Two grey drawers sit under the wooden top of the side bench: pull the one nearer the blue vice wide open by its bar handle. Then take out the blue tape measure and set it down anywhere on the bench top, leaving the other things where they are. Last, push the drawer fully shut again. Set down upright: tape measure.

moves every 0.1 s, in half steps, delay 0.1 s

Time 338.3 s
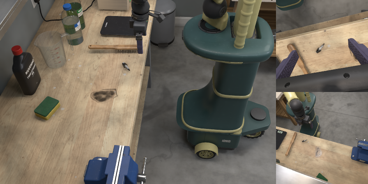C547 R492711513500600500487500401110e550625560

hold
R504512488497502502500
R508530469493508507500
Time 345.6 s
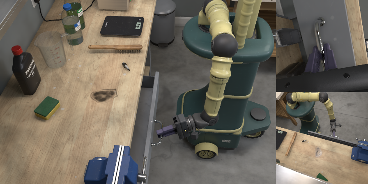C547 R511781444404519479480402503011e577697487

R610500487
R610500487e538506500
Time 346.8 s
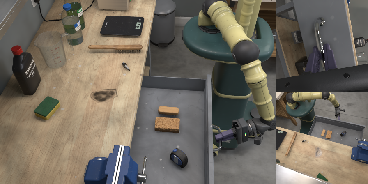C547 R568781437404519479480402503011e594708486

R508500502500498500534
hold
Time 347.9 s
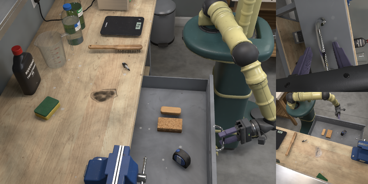C547 R570781437404519478480402503045e594708486

R546458509495504489540
R533436503489508479540
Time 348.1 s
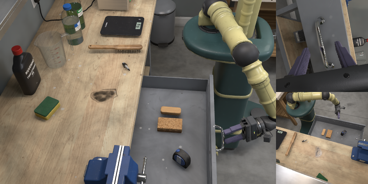C547 R578777438405522479476403505077e595705486

R513424499487512473528
R497424495488514470500
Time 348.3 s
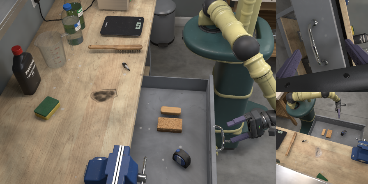C547 R580769438407531481466406511105e592696487

R482432490485514469500
R471444488485514469500
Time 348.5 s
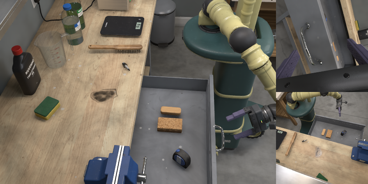C547 R578761437410541484456412518105e586688489

R461456487485514469500
R453466485485514469500
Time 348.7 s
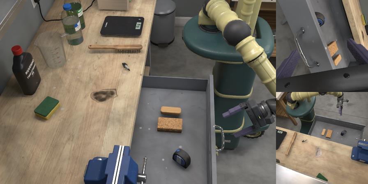C547 R575757436414549486449417523105e583684490

R444474483485512469500
R439482482487512468500
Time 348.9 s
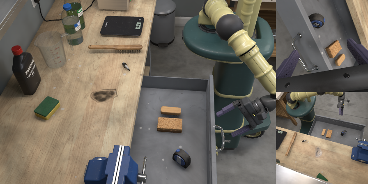C547 R568753434421560487439427532105e571677493

R436486482486514466500
R436488482484514468500
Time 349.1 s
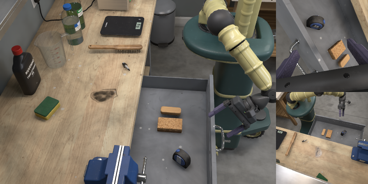C547 R560751432429569487433438540105e563674496

R439494482485512469500
R443502482485512469500
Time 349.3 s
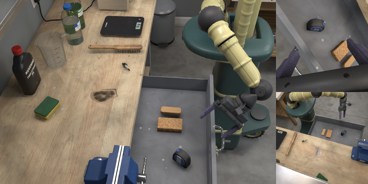C547 R554751430437576486428449546105e555672499

R445512481485512469500
R449520483485514469500
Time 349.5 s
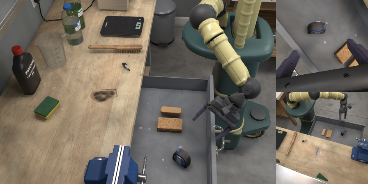C547 R549751428443581485426457551105e551672500

R451528484485514469500
R456538483485512469500
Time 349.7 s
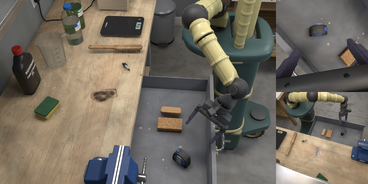C547 R543754426452586483424469558105e544673502

R461548484485512469500
R466552484485512469500
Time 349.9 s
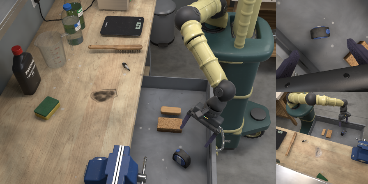C547 R537760424464591480425485564105e535678505

R474548488488510474500
R481540493491506482500
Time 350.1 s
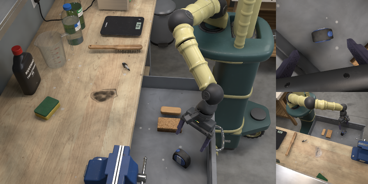C547 R534766422473593477426496567105e529683506

R492522495495504492500
hold
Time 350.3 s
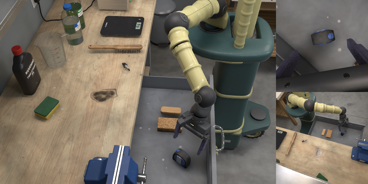C547 R533768422476594475427500568105e528684507

hold
hold
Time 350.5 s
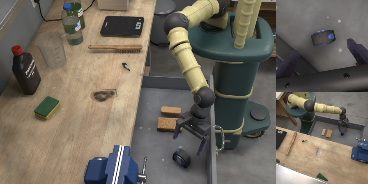C547 R533769422476594475427500569105e527685507

R496518498
R491536494
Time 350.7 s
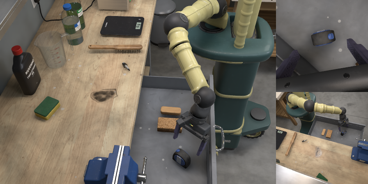C547 R533770422476594475427500569105e527686506

R489544490
R488544489
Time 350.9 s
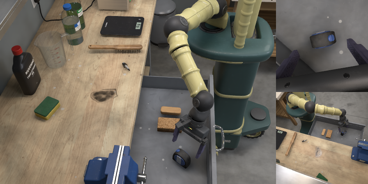C547 R532774421476594475427500569105e527688506

R489546490
R489546490
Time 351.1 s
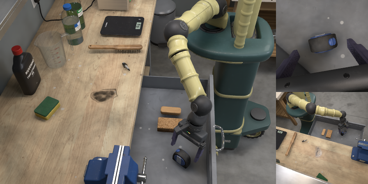C547 R530780419476594475427500569105e528694504

R489540490
R490534492
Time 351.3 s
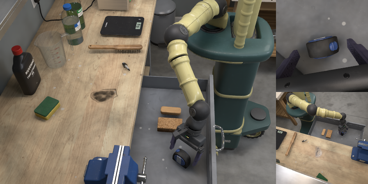C547 R529784419476594475427500569105e528696503

R495520496
R499506498
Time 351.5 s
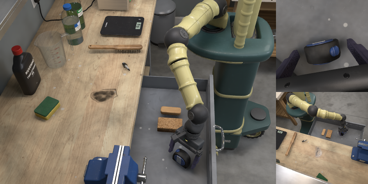C547 R528788418476594475427500569105e528700502

hold
R500500500500500500460
R500500500500500500460
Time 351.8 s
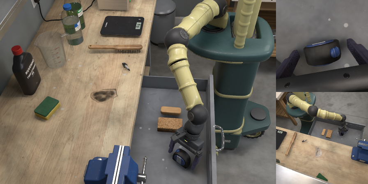C547 R528788418476594475427500569105e528700502

R500498500500500500460
R500498500499500498460
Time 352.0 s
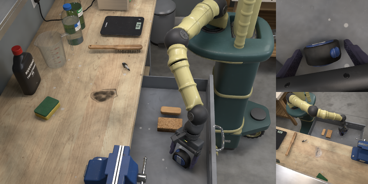C547 R528788418476594475427500569073e528700502

R500498500499500498490
R500498500500500500490
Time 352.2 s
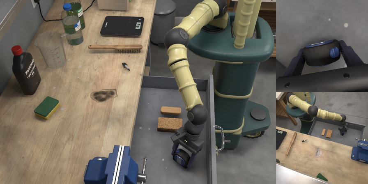C547 R528788418477594475427500569072e528700502

R500498500500500500490
hold
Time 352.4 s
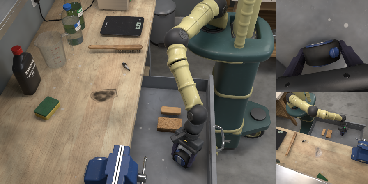C547 R528788418476594475427500569072e528700502

hold
hold
hold
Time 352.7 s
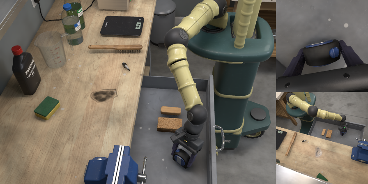C547 R528788418477594475427500569072e528700502

R500472504
R501440509
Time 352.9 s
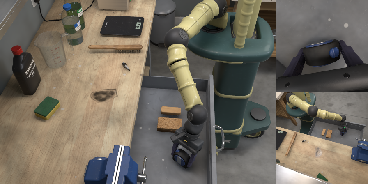C547 R528786418477594475427500569072e527698503

R496412517
R490400521
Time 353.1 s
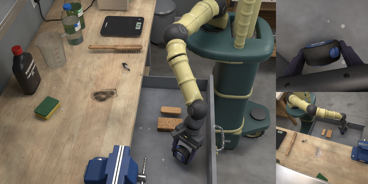C547 R528777419477594475427501569072e526692505

R477396524
R469398529
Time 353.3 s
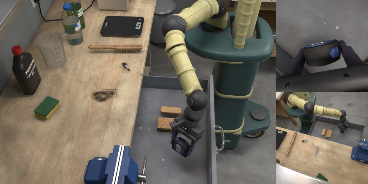C547 R526768421477594474427501569072e525688507

R466402532
R466406529
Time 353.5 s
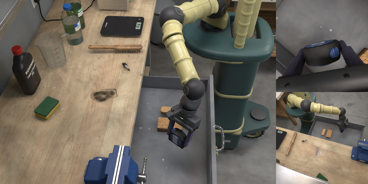C547 R522755425477594474427501569072e522678514

R473420524
R480442517501500502500
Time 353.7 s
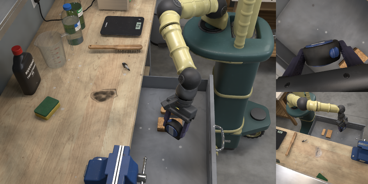C547 R519747428477594474427501569072e521675517

R489470509
hold
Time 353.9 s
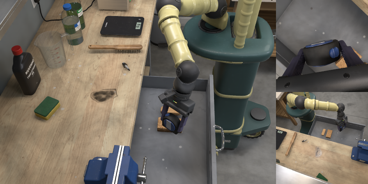C547 R517742429476594475427500569072e521670520

hold
hold
hold
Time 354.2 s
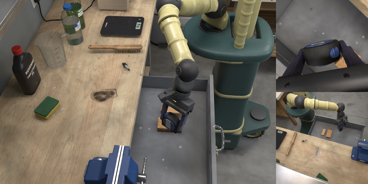C547 R517742429476594475427500569072e521670520

R477498508
R451498517
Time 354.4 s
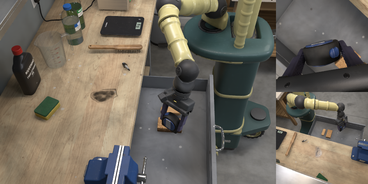C547 R515742430476594475427500569072e520671520

R426498526
R415498531
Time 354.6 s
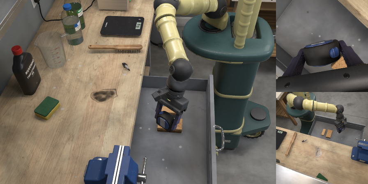C547 R507742432476594475427500569072e516671523

R409498532
R406498531
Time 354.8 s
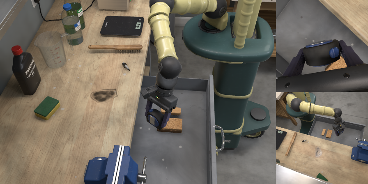C547 R500742435476594475427500569072e514672526

R406498531
R408498530
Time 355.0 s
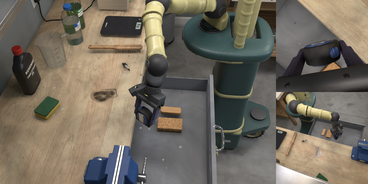C547 R489742439476594475427500569072e510673529

R408498530
R411500531
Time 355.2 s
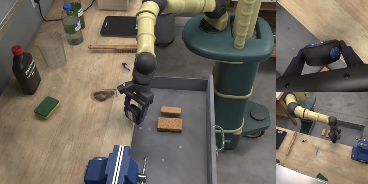C547 R479742442476594475427500569072e507675532

R422502526
R436506522
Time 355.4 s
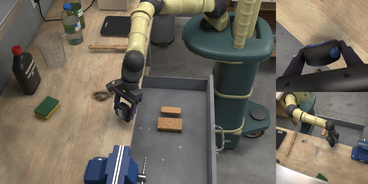C547 R469743445476594475427500569072e504678535

R459520514
R481530507
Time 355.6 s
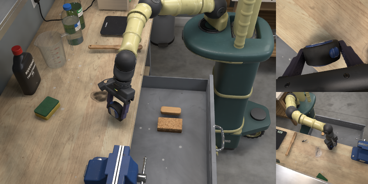C547 R463744447476594475427500569072e502681536

R494528502
R500518500
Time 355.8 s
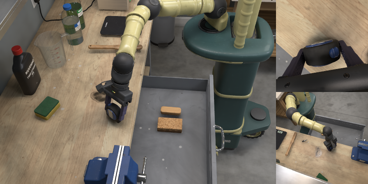C547 R461748448476594475427500569072e501683536

R503508501
R503502501500500500536
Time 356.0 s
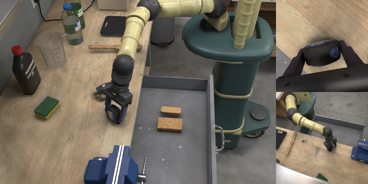C547 R461750448476594475427500569072e501684536

hold
hold
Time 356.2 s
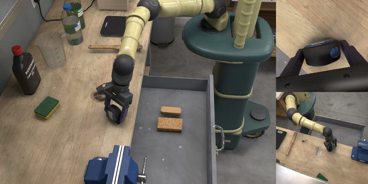C547 R462750448476594475427500569101e501684536

R500500500
hold
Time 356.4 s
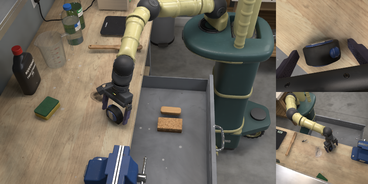C547 R462750448476594475427500569108e501684536

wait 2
R506472506
R512446511
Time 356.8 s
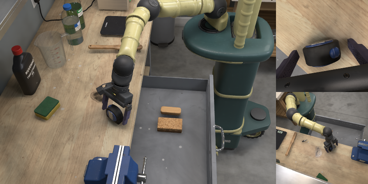C547 R462750448476594475427500569108e501683536

R520428516
R529426519500502504500
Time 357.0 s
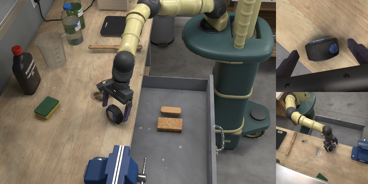C547 R463742449476594475427500569108e502678539

R555444519501506513500
R581470519500508522500e535424521
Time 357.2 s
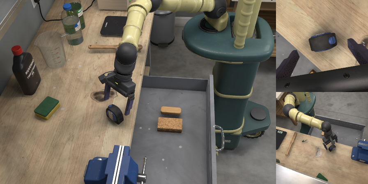C547 R467734452473593475428498570108e504670542

R593490516500510526500e545428507
R596502517501512528460e555436489
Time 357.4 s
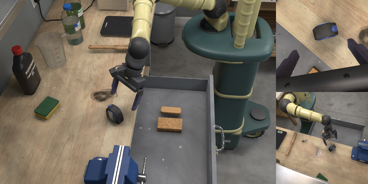C547 R477732454463590476431491572108e509661543

R598508516502512529460e561446473
R601514516501512531460
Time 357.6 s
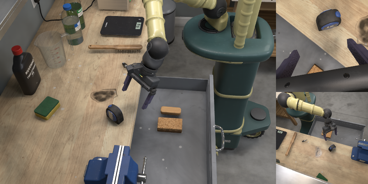C547 R488733455452585478436483575084e516655540

R598522516499512529460
R595528515501512528460
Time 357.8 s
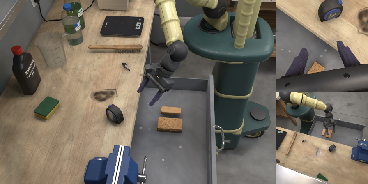C547 R499735457442579481442476578045e523652535

R592532515501512528466
R592536515500512526500
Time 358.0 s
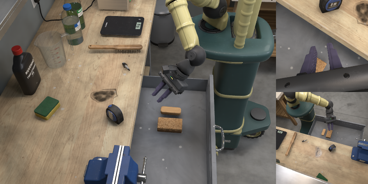C547 R510738458433572483448470580005e530652527

R592536515500512526500
R593536516501512528500
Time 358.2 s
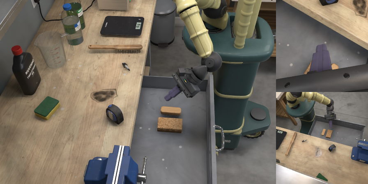C547 R517741460427567485453466582000e533654523

R595536515501512528500
R594534513501512528500
